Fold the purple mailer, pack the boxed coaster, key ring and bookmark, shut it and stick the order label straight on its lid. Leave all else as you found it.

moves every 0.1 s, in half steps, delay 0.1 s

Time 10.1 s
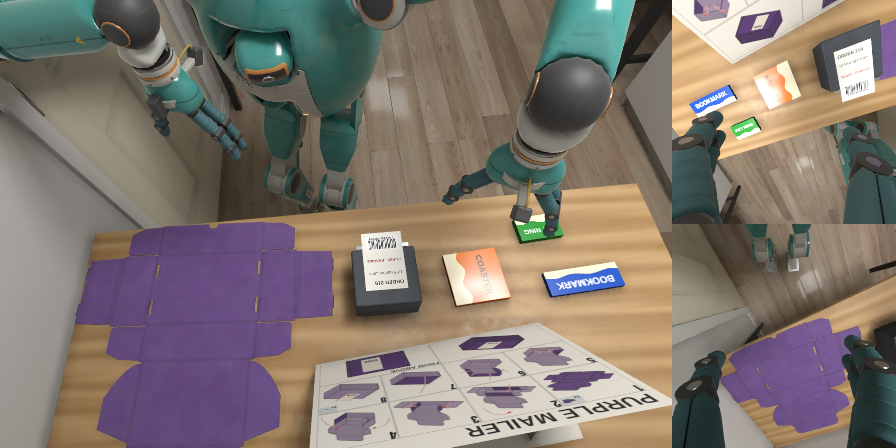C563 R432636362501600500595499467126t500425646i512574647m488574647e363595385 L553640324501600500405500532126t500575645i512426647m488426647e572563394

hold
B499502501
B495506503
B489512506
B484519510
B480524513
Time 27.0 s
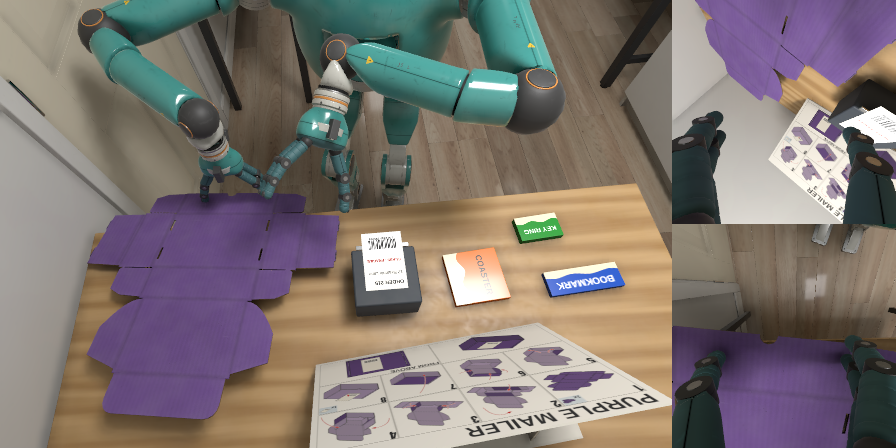C563 R428698371501600491600500509126t500425646i512574646m488573647e374633427 L478650338473552419582556509126t500575645i512426647m488426647e564621360

R500478500 L499502492510502499500t500496501i500503501m500503501
R500472498 L499504490512502498500t500488504i500510503m500510503
R500474498 L499504490512504500500t500496500i500505500m500504500
R500474498m500501500 L499504490512504500500t500498499i500503499m500503499
R498470498 L499502492512504498500i500500498m500500498
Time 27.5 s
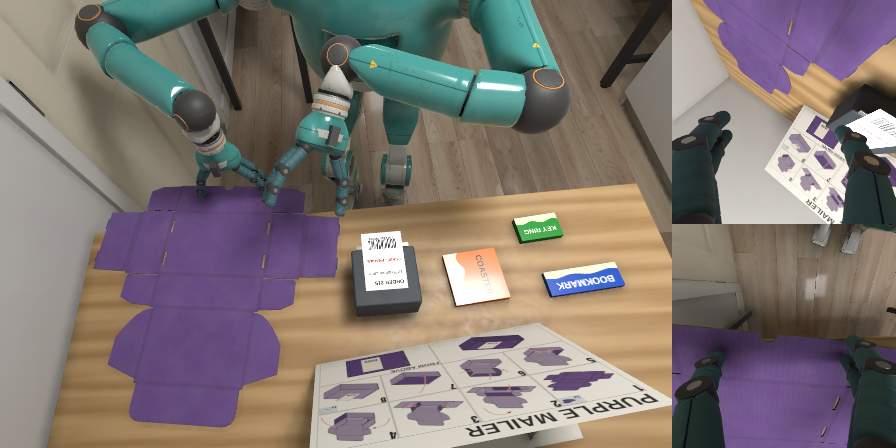C563 R428692371501600491600500509126t500425646i512574646m488572647e374630427 L478651336471560425583555512117t500567647i512434648m488433648e566621360

R494462489m500502499 L499502492512504498500t500499499i500502499m500502499
R491458479i500499501m500501500 L501502490512502498500t500497500i500504500m500504500
R488464473498500498500t500504502i500496502m500497501 L501504490512504498500t500496500i500505500m500505500
R486472470496502497500t500503500i500496500m500497500 L499504490512504500500t500496500i500504500m500504500
R481482466496502497500t500504501i500496501m500496501 L499504490512502500500i500504500m500504500
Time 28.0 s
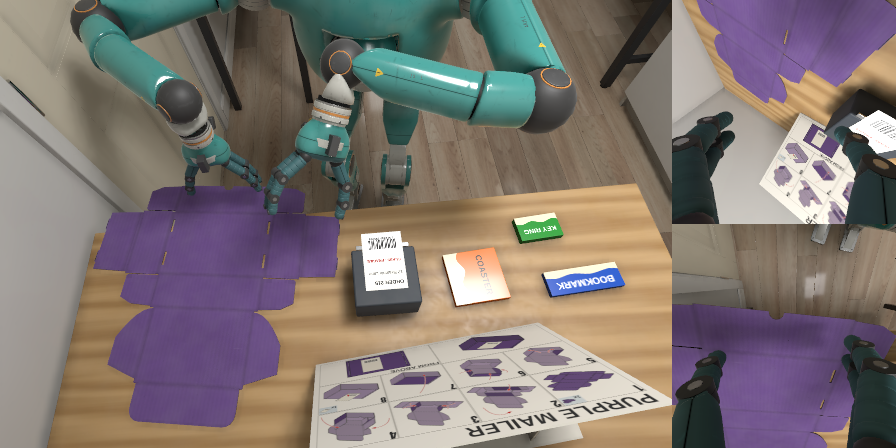C563 R427683367501600491600499509126t500426646i512573647m488574647e374627427 L478652334470568433584552515112t500566646i512437647m488436647e568621360

R479488464493502495500t500511503i500492502m500492502 L499504490512502498500t500494500i500504500m500504500
R479490464491504493500t500503499i500497499m500497499 L499504490512504498500t500498500i500504500m500504500
R479492464491504493500 L499504492512504500500t500494500i500504500m500504500
R481492464493502495500t500498497i500500498m500500498 L501504492512504500500t500498500i500504500m500504500
R481490462493502495500t500501499i500498499m500497499 L501504492512504498500t500498499i500505500m500504500e506492501
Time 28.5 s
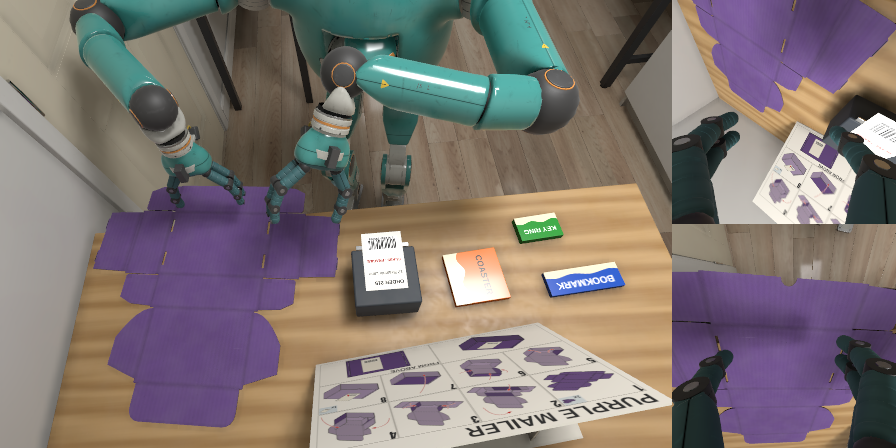C563 R421679357506599484600495506115t500433647i512565648m488566647e374627427 L477653332468575442584550519101t500560646i512442647m488442647e569622360

R481490462493504493500t500503500i500496500m500496500 L499500494t500498500m500504500e498494500
R479490464491504493500t500505500i500495500m500495500 L500498498502500500500t500497500i500502500e500498500
R479492464491504495500i500495500m500495500 L500502500t500497500
R479490462491504495500t500505500i500495500m500495500 Lt500496500i500504500m500504500
R481490462493502495500t500502500i500495500m500495500e503496494 Lt500498500i500501500m500501500
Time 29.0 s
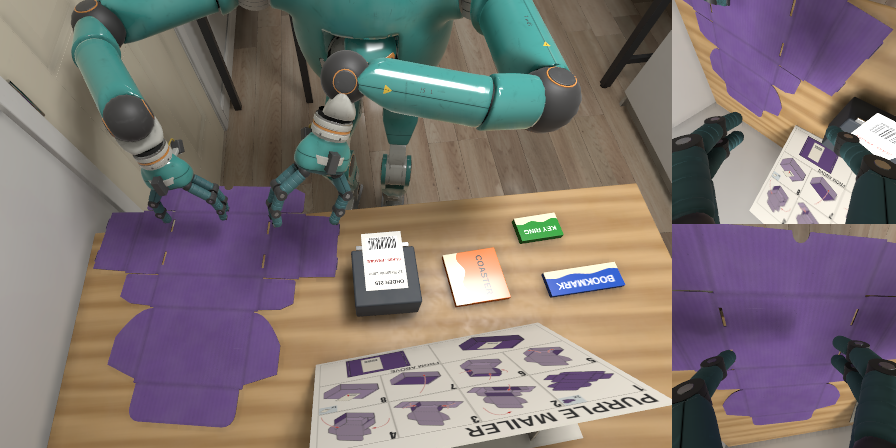C563 R416676346512596477599489504106t500437646i512560647m488560647e374627426 L477654331468578447585549520092t500555646i512447647m488447647e570621360

R481490466493502495500t500502500i500496500m500496500 Lt500496500i500504500m500504500
R489494479t500502500 Lt500500499i500498500m500499500
Rt500503500 Lt500501500
Rt500502500i500499500m500499500 Lt500502500i500498500m500498500
Rt500505501i500495501m500495501
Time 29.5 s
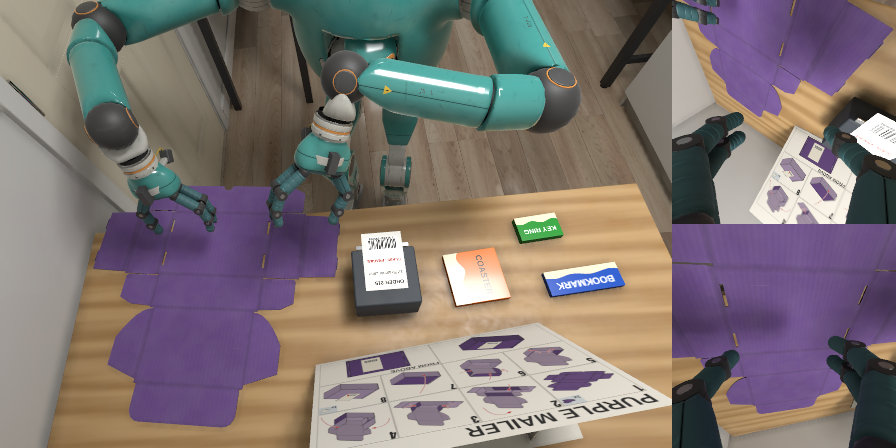C563 R413674340515595473599486503098t500441646i512556647m488556647e375627424 L477654331468578447585549520088t500553645i512448647m488449647e570621360

Rt500502500i500499500m500499500 Lm500499500 B501500499
Rt500504500i500497500m500497500 B507504489
Rt500499499i500502499m500502499 B517510473
Ri500502500m500502500 B525513462
B524512465
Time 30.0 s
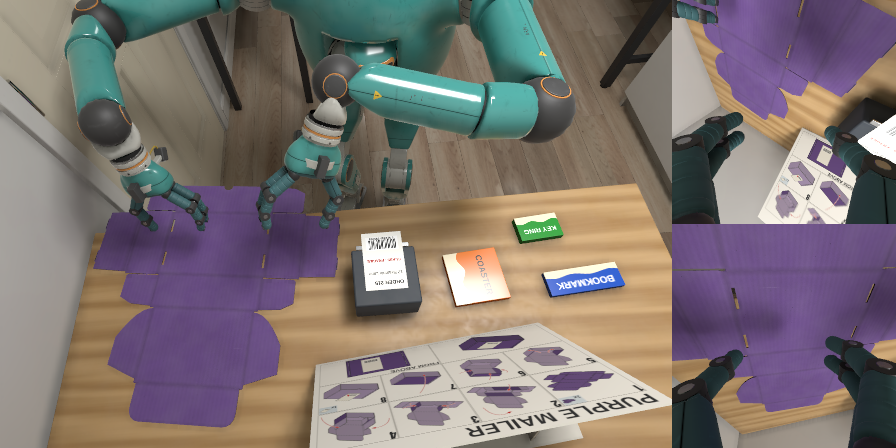C563 R407674341513595472599486498092t500444646i512554647m488554647e375627426 L472653328465578448586549515090t500554646i512447647m488447647e567621354

B514507480
hold
hold
hold
hold
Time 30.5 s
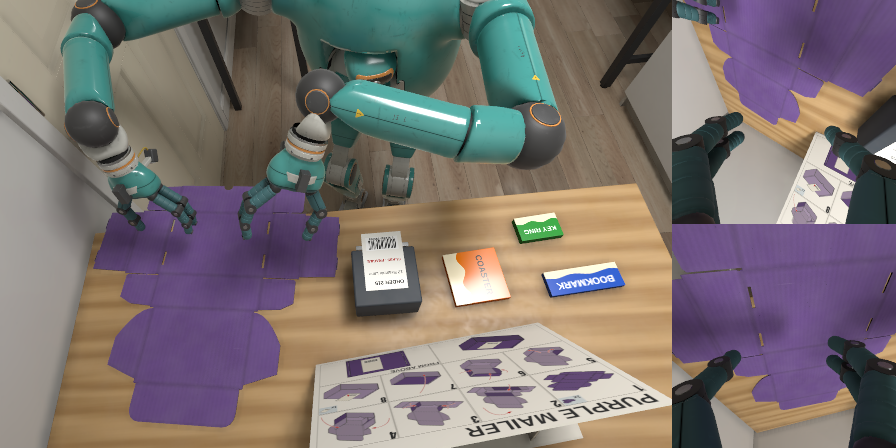C563 R402674340512595471599486493096t500443645i512556647m488556647e374627428 L466654325462578450587549511090t500554646i512447647m488447647e561621343

hold
hold
hold
hold
hold
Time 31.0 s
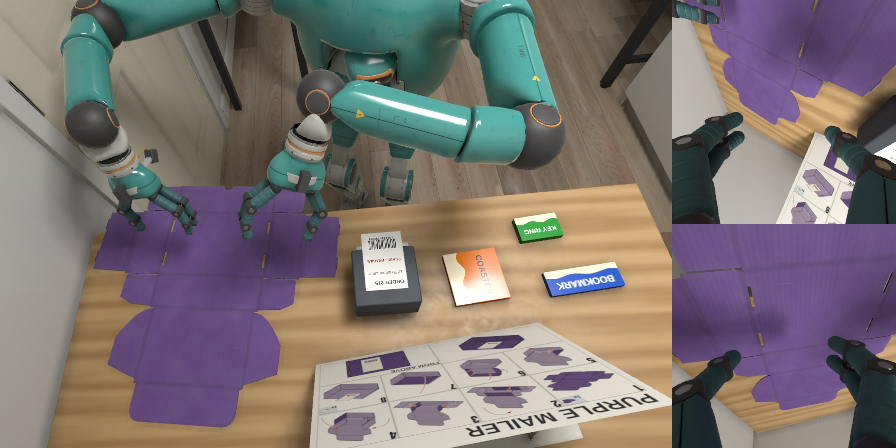C563 R403674340512595471599486493096t500443645i512556647m488556647e374627428 L466654324462578450587549511090t500554646i512447647m488447647e561621344

R514500452493498495500t500502500 L496506488502500500500t500498500m500501500
R530500405484496488500t500507500i500497500m500497500 L493512477504498499500t500493500i500504500m500504500
R535502384482496486500t500503500 L492516471504498499500t500496500i500503500m500503500
R533500385482496486500t500505500i500497500m500496500 L492516471504498499500t500496500i500505500m500505500
R534500387482496486500t500499500i500499500m500499500 L492514473504498499500i500505500m500505500
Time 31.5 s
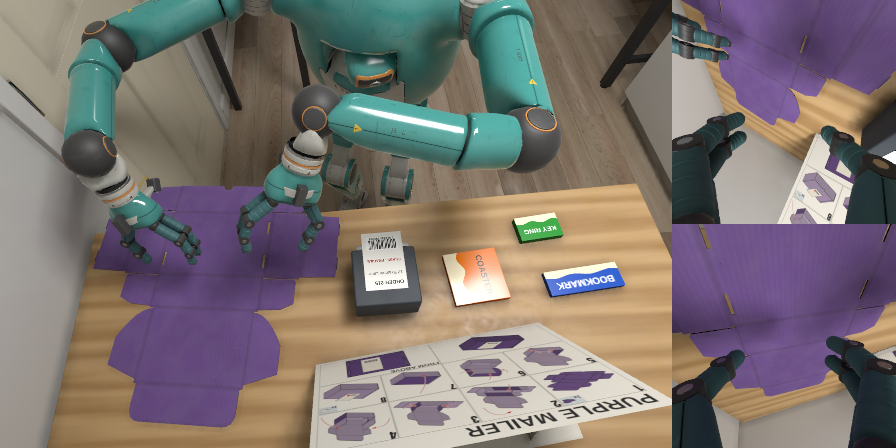C563 R409674320520591463597477497089t500447645i512554647m488554647e379632417 L465656319463580452587548513083t500550646i512450647m488450647e560623343

R532504389484498488500t500503500i500496500m500496500 L493514475504498499500i500505500
R523514398489500493500t500498500i500500499m500501500 L493514477504498499500t500498500i500505500m500505500
R512524410i500501500m500501500 L495512478t500497500i500504500m500504500
R507534429498500500500i500502500 L495512478502498502500t500497500i500505500m500505500
R505548459 L493512477504498501500t500497500i500504500m500504500
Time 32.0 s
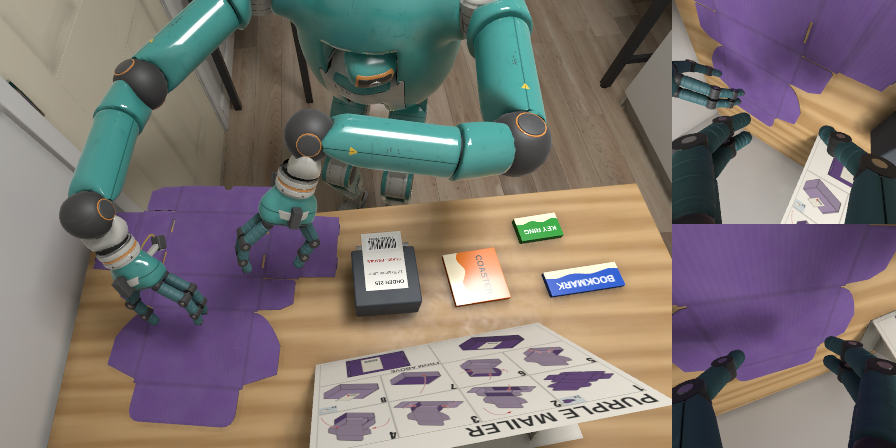C563 R416678293528585456595469501089t500447645i512553646m488553647e398637395 L463660313465581454587547516074t500547646i512456647m488456647e557625343

R500554484 L492514473504498499500t500492500i500505500m500505500
R496544497 L490514473504498499500t500497500i500504500m500504500
R500532498 L490514473504498499500t500495500i500505500m500505500
R500530500 L492514473504498499500t500495500i500505500m500504500
R500528500 L494514472504496499500i500505500m500505500
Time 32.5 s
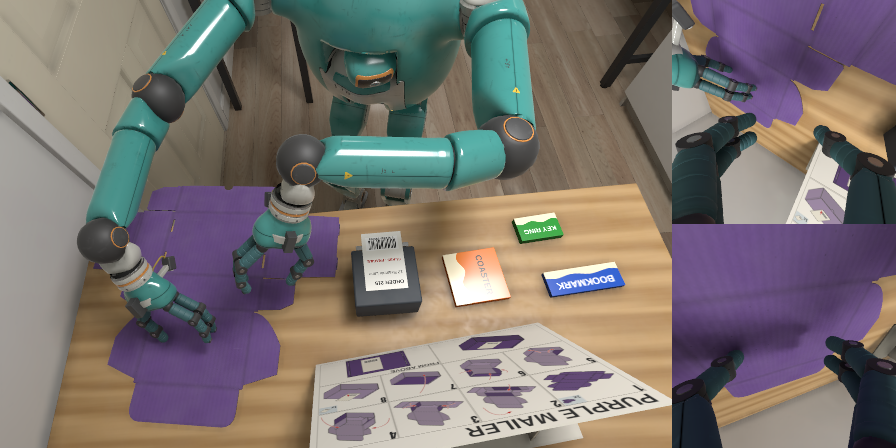C563 R416688289527585455595470501090t500446645i512553647m488553647e406641390 L461664306466583457586546520062t500541646i512462647m488463647e554627344

R500528502 L492516471504496499500t500495500i500505500m500505500
Rt500498501e500504500 L490518469504498499500t500495500i500505500m500505500
L490518469504498499500t500495500i500505500m500505500
Rt500497501 L492520467504498499500t500495500i500505500m500505500
Rt500496501 L496530456t500495500i500505500m500505500
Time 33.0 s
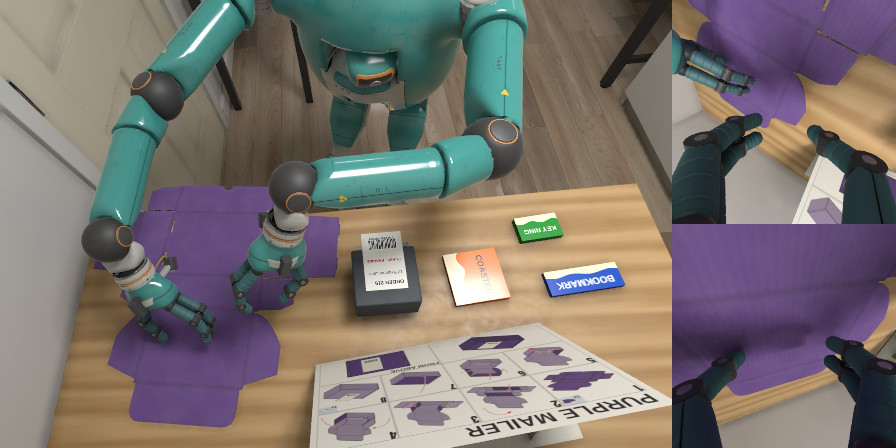C563 R416689289525585454596472501088t500448645i512553647m488553647e405640391 L459668298467585459586545524047t500534646i512469647m488469647e549629344

L499548444t500495500i500505500m500505500
Rt500495501 L505568431t500498500i500502500m500502500
L504578435t500491498i500507499m500507499e475530507
L497574462t500498500i500502500m500502500e479528507
Rt500495500 L492558487500498502500i500501500m500501500
